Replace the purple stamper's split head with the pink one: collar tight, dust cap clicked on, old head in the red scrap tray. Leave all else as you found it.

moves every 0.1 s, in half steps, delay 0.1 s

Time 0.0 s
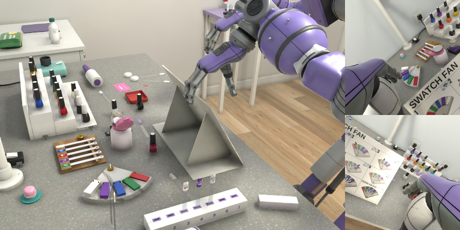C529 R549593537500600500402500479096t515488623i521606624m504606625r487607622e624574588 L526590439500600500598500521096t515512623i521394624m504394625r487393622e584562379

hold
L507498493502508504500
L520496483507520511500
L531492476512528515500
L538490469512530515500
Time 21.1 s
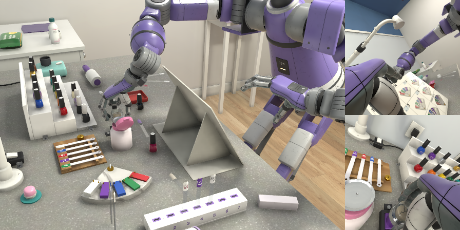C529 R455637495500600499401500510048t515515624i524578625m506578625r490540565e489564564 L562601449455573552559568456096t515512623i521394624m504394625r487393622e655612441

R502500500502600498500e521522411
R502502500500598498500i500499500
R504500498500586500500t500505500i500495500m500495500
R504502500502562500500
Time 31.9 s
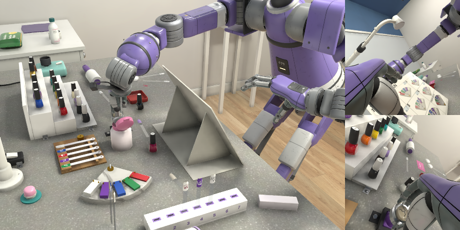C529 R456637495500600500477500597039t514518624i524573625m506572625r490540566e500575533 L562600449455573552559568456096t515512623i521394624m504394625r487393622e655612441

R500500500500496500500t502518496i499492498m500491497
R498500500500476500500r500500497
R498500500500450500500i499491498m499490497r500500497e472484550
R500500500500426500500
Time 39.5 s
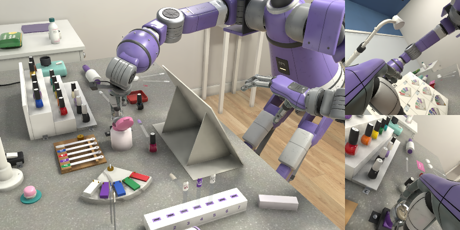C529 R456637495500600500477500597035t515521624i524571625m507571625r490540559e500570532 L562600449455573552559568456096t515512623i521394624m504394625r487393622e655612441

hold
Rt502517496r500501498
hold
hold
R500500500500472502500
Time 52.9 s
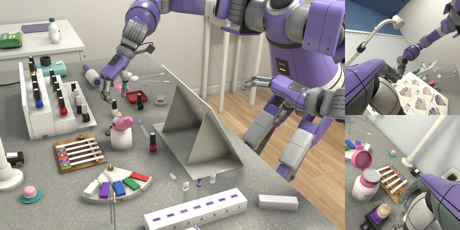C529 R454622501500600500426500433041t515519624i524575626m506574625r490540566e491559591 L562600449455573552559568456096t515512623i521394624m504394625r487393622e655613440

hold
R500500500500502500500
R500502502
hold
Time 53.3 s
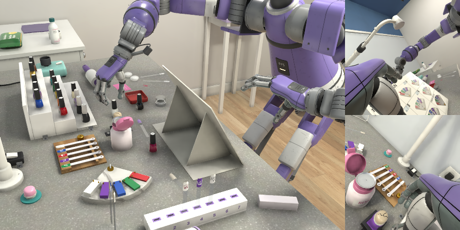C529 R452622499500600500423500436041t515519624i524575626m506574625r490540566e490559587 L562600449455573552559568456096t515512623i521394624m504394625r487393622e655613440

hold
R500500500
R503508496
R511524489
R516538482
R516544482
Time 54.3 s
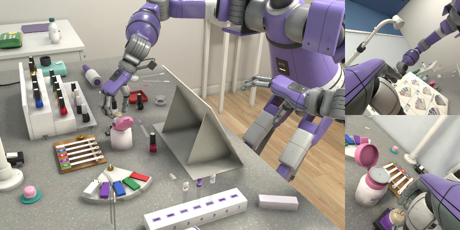C529 R456633495500600500423500436031t515523624i524569625m506570625r490540566e489564582 L562600449455573552559568456096t515512623i521394624m504394625r487393622e655613440

Rt500503499i500500499m500499499r500500499e500496498
Rt501507498i499498499m500497499r500500497
Rt501507498i499497499m500495499
Ri499496499r500500497
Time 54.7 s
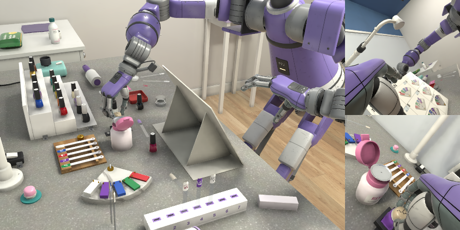C529 R456634495500600500423500436021t515529624i524565625m506565625r490540565e489564582 L562600449455573552559568456096t515512623i521394624m504394625r487393622e655612440

Rt500507498i499495499m500496498r500500497
hold
Rt500508498r500500497
Ri500496499m500496499r500501497
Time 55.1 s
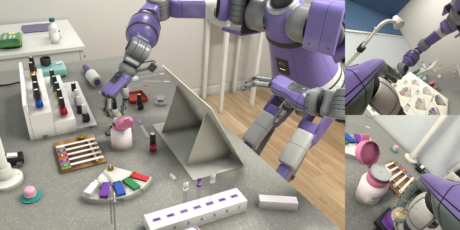C529 R456635495500600500423500436020t515529624i523564625m506564625r490540562e489564582 L562600449455573552559568456096t515512623i521394624m504394625r487393622e655612440

hold
R500488502500498500500t500509498r500501497
R501464508500496500500
R501450526500494500500i499495499m500495498r500501498
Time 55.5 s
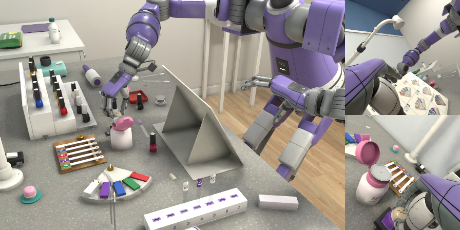C529 R456634495500600500423500436020t515529624i524564625m506564625r490541558e489564582 L562600449455573552559568456096t515512623i521394624m504394625r487393622e655612440

R505456560500492500500t501510498
R507468588500488500500
R508484600500488500500
R508494600500488500500
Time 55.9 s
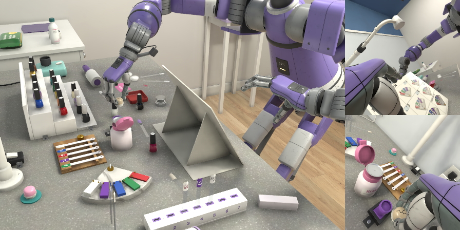C529 R457625507499600500428499431019t515530624i524564625m506564625r490542556e493561596 L562600449455573552559568456096t515512623i521394624m504394625r487393622e655612440

R508500600500486498500
R506502600500486498500
R508502600500488500500
R508502600502488500500
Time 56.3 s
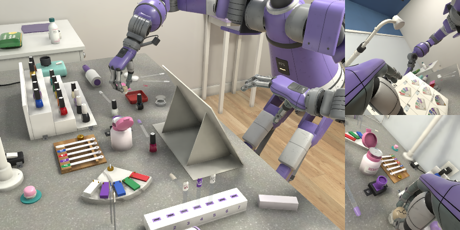C529 R459624529499600499435499424019t515530624i524564625m506564625r490542556e503563616 L562600449455573552559568456096t515512623i521394624m504394625r487393622e655613441

R509506602502488498500
R508514596500488498500
R507524588500488500500
R505532570502488500500
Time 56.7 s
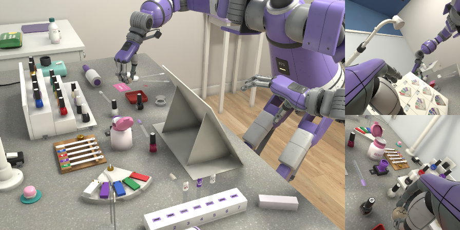C529 R461625551499600499442499419019t515530624i524564625m506564625r490542556e517566631 L562600449455573552559568456096t515512623i521394624m504394625r487393622e655613440

R502538548502488500500
R501532526502490500500
R500516512500494500500
R500504502
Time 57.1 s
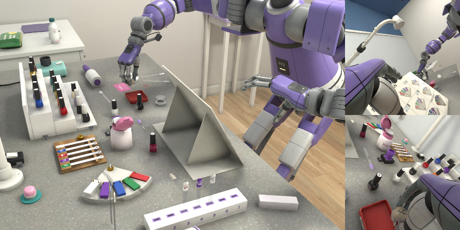C529 R461632562499600500449500414019t515530624i524564625m506564625r490542556e522567636 L562600449455573552559568456096t515512623i521394624m504394625r487393622e655612440

hold
hold
hold
R511518493
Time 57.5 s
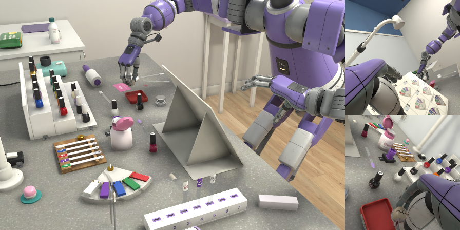C529 R461633562499600500450499414019t515530624i524564625m506564625r490542556e522567636 L562600449455573552559568456096t515512623i521394624m504394625r487393622e655612440

R521536487
R521546487
R517546490t501507498i499496499m500496499r500501500
R509538493t500502500i500499500m500499500r500501500
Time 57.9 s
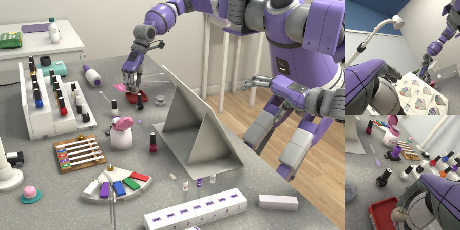C529 R465641560499600500450499414019t515530624i524564625m506564625r490542556e521567635 L562600449455573552559568456096t515512623i521394624m504394625r487393622e655612440

R504528498t500499500i500501500m500501500r500499500
Rt500499500i500501500m500501500r500499500
Rt500498500i500502500m500502500
R500500500t500498500i500503500m500503500
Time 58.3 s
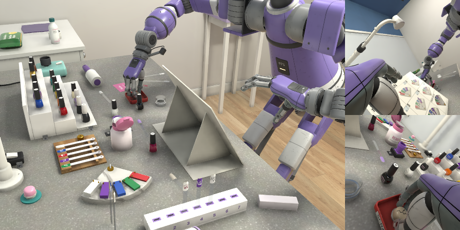C529 R466645559499600500450499414023t515528624i524565625m506566625r490542556e520567634 L562600449455573552559568456096t515512623i521394624m504394625r487393622e655612440

Rt500495500i500506500m500506500r500500502
Rm500504500r500499505
Rm500503500r500499505
R500496500t500498500r500499506
R500472500500502500500t500496500i500503500m500504500r500499505
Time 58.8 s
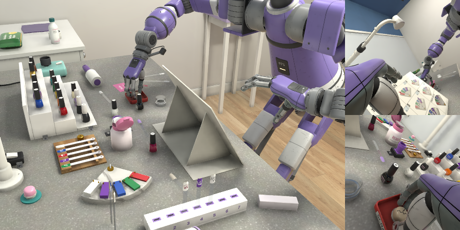C529 R466646559499600500450499414033t515523624i524571625m506571625r490541560e520567634 L562600449455573552559568456096t515512623i521394624m504394625r487393622e655612440

R498444496500506500500i500503500
R488424481500512500500r500500502
R475416463500516500500
R462430440500518498500
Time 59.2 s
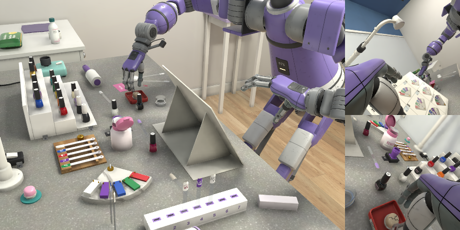C529 R465635558499600500446499416040t515520624i524574626m506575625r490540565e521567635 L562600449455573552559568456096t515512623i521394624m504394625r487393622e655612440

R453454427500520498500
R445468414500520500500
R445480414500518502500
R445484412500518502500e435488417
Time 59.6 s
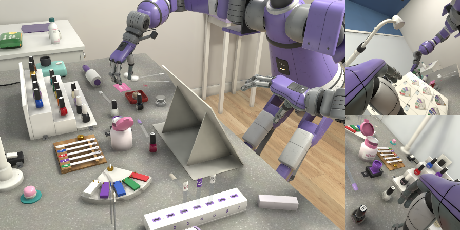C529 R455623543500600499434500425040t515519624i524574626m506575625r490540566e509565625 L562600449455573552559568456096t515512623i521394624m504394625r487393622e655612440

R445486414500520500500e440484411
R445484416500520500500e451484413
R450488422500518502500
R460490438500518502500
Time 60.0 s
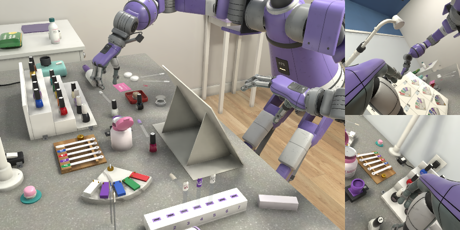C529 R445620526501600500425500434040t515519624i524574626m506575625r490540566e497562606 L562600449455573552559568456096t515512623i521394624m504394625r487393622e655612440

R470492457500518502500
R483496478500512502500
R495500491
hold
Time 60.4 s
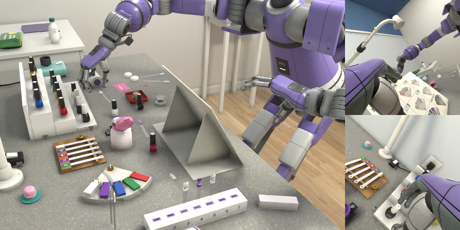C529 R437618514500600500417500444040t515519624i524574626m506575625r490540566e492561594 L562600449455573552559568456096t515512623i521394624m504394625r487393622e655612441

hold
B502502501
B509508503
B519516506
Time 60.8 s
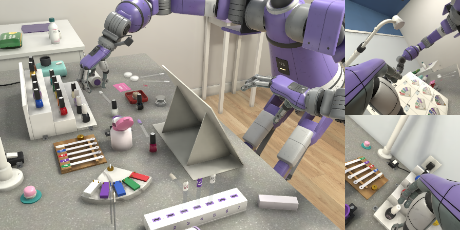C529 R436618513500600500417500445040t515519624i524574626m506575625r490540566e492562593 L562600449455573552559568456096t515512623i521394624m504394625r487393622e655612440

B529524509
B535529511
B537531512
B536531512
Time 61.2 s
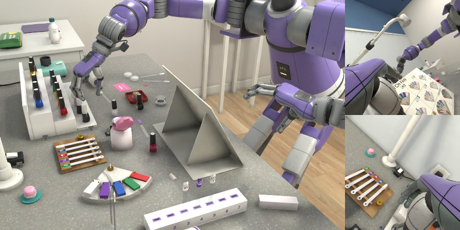C529 R434618499500600500418499443040t515519624i524574626m506575625r490540566e487562577 L562600436454573551560568457096t515512623i521394624m504394625r487393622e655612428

B532527510
B525521508
B515513505
hold
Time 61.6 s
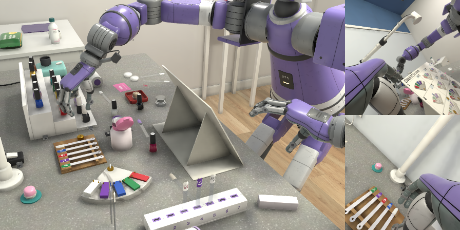C529 R432618473500600500420500440040t515519624i524574626m506575625r490540566e482562555 L561601415453573550561568460096t515512623i521394624m504394625r487393622e654612411

B501500501
B500500501
B501501501
B503502500
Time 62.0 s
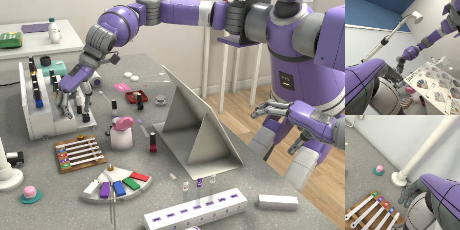C529 R431618469500600500420500440040t515519624i524574626m506575625r490540566e482562552 L561600412452573549562568460096t515512623i521394624m504394625r487393622e654612409

B504503501
B504504501
B505504502
B506504502
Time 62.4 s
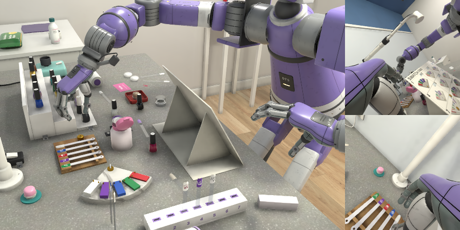C529 R431618467500600500421500439040t515519624i524574626m506575625r490540566e481562550 L561600411452573549562568460096t515512623i521394624m504394625r487393622e654612408

B506505502
B506506502
B507506502
B507506502
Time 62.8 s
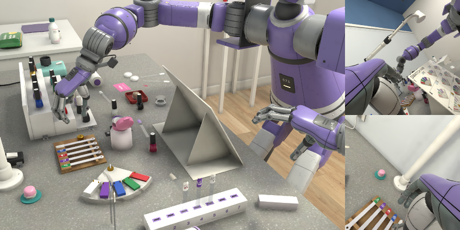C529 R431618462500600500421500439040t515519624i524574626m506575625r490540566e480562546 L561600407452573549562568461096t515512623i521394624m504394625r487393622e654612405

B507506502
B508506502
B508506503
B508507503
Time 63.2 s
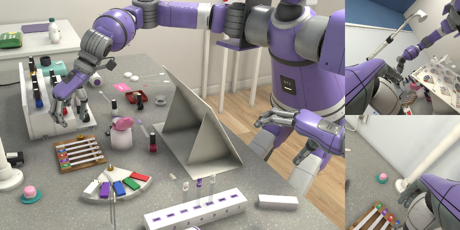C529 R430618458500600500421500438040t515519624i524574626m506575625r490540566e479562541 L561600403451573549562568461096t515512623i521394624m504394625r487393622e654612401

B508507503
B508507502
B508507503
B509507503
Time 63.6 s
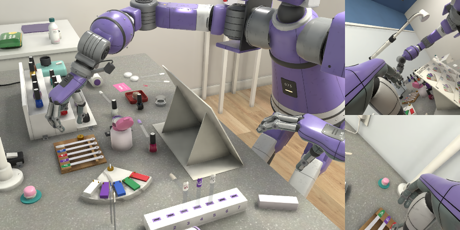C529 R430618451500600500422500438040t515519624i524574626m506575625r490540566e478562536 L561600397451573548563568461096t515512623i521394624m504394625r487393622e654612397

B509507503
B508506502
B507506502
B507506502
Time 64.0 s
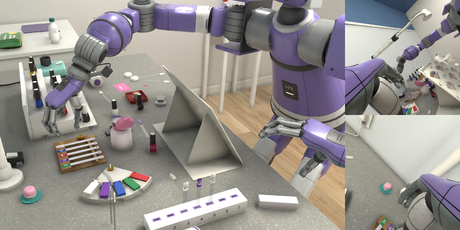C529 R429618445500600500422500437040t515519624i524574626m506575625r490540566e477562530 L561600392451573548563568462096t515512623i521394624m504394625r487393622e654612393

B507506503
B506505502
B506505502
B506505502
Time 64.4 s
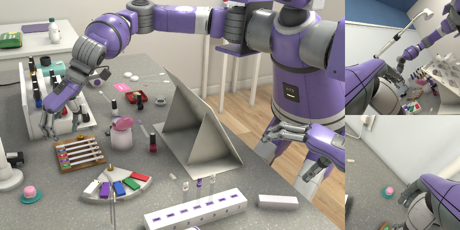C529 R429618440500600500423500436040t515519624i524574626m506575625r490540566e476562526 L561601388450573547563568462096t515512623i521394624m504394625r487393622e654612389

B505504502
B504503501
B503503501
B503503501
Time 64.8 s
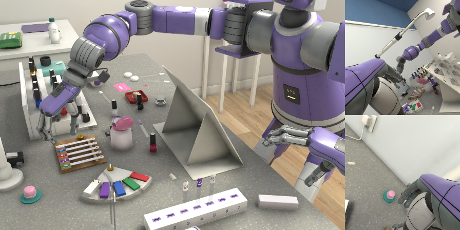C529 R429618436500600500423500436040t515519624i524574626m506575625r490540566e476562522 L561600385450573547563568463096t515512623i521394624m504394625r487393622e654612387

hold
B502501500
hold
hold
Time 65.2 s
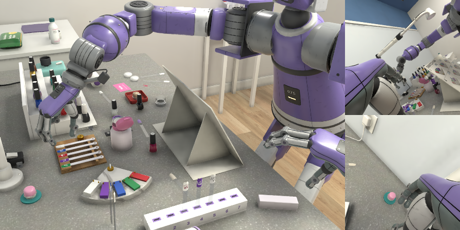C529 R429618435500600500423500436040t515519624i524574626m506575625r490540566e476562521 L561600384450573547563568463096t515512623i521394624m504394625r487393622e654612386

hold
hold
hold
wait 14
R482514486500502500500
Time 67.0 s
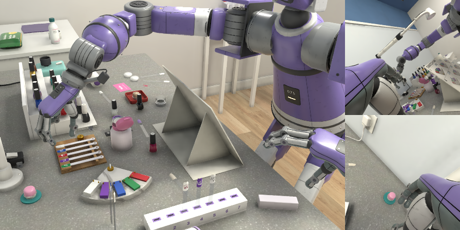C529 R429618435500600500423500436040t515519624i524574626m506575625r490540566e476562521 L561600384450573547563568463096t515512623i521394624m504394625r487393622e654612385

R462528472500506500500
R446540458500508500500
R436544454500506500500
R435546452500506500500
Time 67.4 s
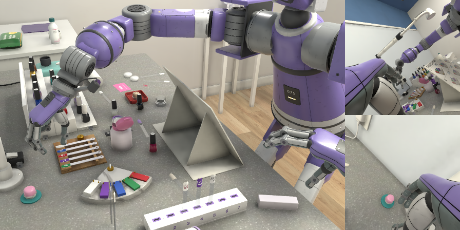C529 R424622431500600500421500438040t515519624i524574626m506575625r490540566e474564512 L561600384450573547564568463096t515512623i521394624m504394625r487393622e654612385

R440544455498508502500
R451534464498508502500
R465526474500506502500
R480514486500504502500
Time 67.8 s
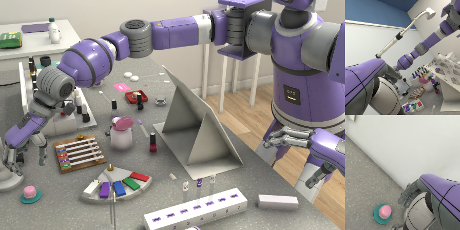C529 R409632421501600500418501443040t515519624i524574626m506575625r490540566e476571492 L561600384450573547564568463096t515512623i521394624m504394625r487393622e654612385

hold
R498500500
hold
R500504498
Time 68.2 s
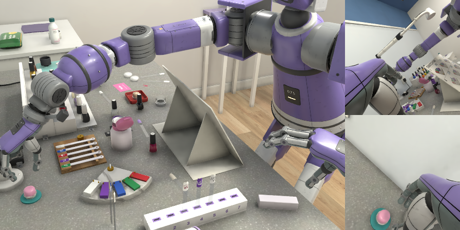C529 R407634419500600500417500444040t515519624i524574626m506575625r490540566e477573487 L561600384450573547563568463096t515512623i521394624m504394625r487393622e654612385

R505516491
R510530483
R510540481
R510542485t500503500i500497500m500497500
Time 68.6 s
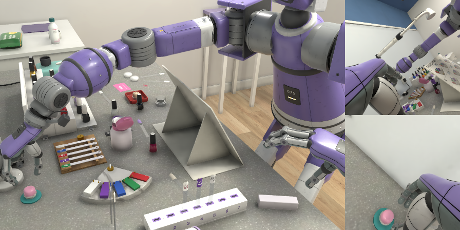C529 R408637418500600500417500444040t515519624i524574626m506575625r490540566e478575485 L561600384450573547563568463096t515512623i521394624m504394625r487393622e654612385

R507536491t500509500i500491500m500492500
R502524498t500512500i500488500m500488500
R500512498t500506500i500494500m500494500
Rt501505499i499497499m500497499
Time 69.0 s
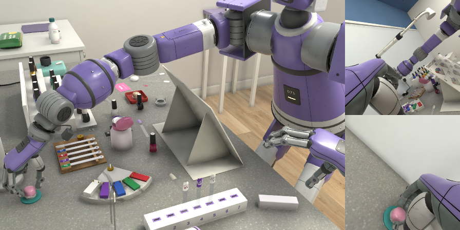C529 R409645415500600500417500444025t515527624i524566626m506567625r490540566e480579481 L561600384450573547564568463096t515512623i521394624m504394625r487393622e654612385

Rt501509497i499496498m500497498r500500497
R500502502t501511497i499495498m500496498
Rr500500497
Ri499495499m500496499r500500497
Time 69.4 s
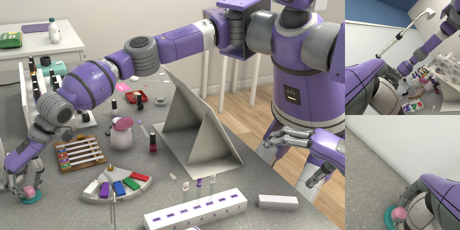C529 R409645415500600500417500444020t515530624i523565625m506565625r490541563e480579481 L561600384450573547563568463096t515512623i521394624m504394625r487393622e654612385

hold
Rr500500497
Rr500501497
hold
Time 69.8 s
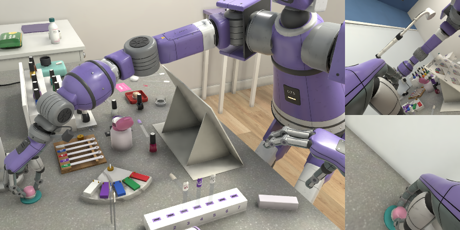C529 R409645415500600500417500444020t515530624i523565625m507565625r490541561e480579481 L561600384450573547563568463096t515512623i521394624m504394625r487393622e654612385

R500498500
R500478500r500501498e495480511
R504454501500498500500e487464522
R519434506500496500500
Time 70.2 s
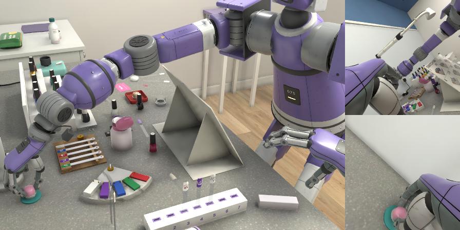C529 R409644415500600500417500444020t515530624i523565625m507565625r490542558e479578482 L561600384450573547564568463096t515512623i521394624m504394625r487393622e654612385

R536428512500494500500
R551432518500494500500
R563440520500492498500
R565454522500492498500
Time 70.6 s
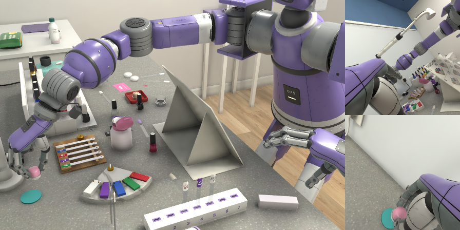C529 R416629417499600500419499441020t515530624i523565625m507565625r490542556e475568495 L561600384450573547563568463096t515512623i521394624m504394625r487393622e654612386

R563464520500494498500
R550474516500494498500e499480538
R540480511500494498500e499482526
R523490507502496498500
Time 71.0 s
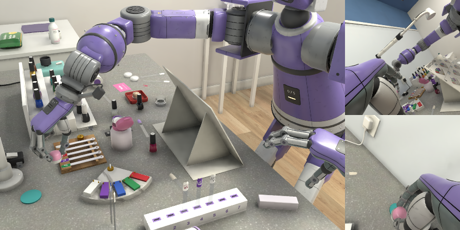C529 R429621422499600499422499437020t515530624i523565625m507565625r490542556e474562508 L561600384450573547563568463096t515512623i521394624m504394625r487393622e654612386

hold
hold
hold
hold
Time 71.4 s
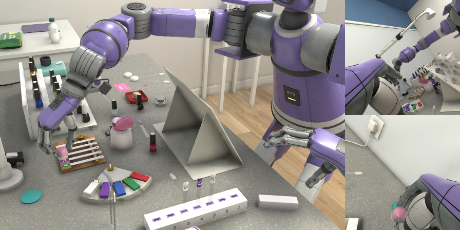C529 R432620422500600500423500436020t515530624i523565625m507565625r490542556e474561510 L561600384450573547563568463096t515512623i521394624m504394625r487393622e654613385

B496497499
Rt500509498i500495499r500501499 B489491497
B482484494
B475479492
